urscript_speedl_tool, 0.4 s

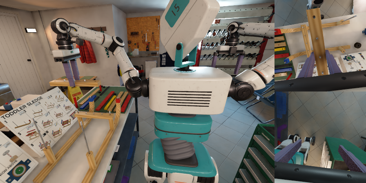R 554 235 793, 0 100 0, 99 0 -15, 128. L -331 203 610, 0 100 0, -16 0 -99, 35. Base. Camera 602, -2 40 92, 100 4 0

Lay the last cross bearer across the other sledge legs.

speedl(in_tool([0.000, 0.000, 0.000, 0.00, 0.00, 0.00]), a=5) # right
rq_move(0) # right
speedl(in_tool([0.000, 0.000, 0.000, 0.00, 0.00, 0.00]), a=5) # left
rq_move(254) # left
set_base([-0.048, 0.000, 0.000])
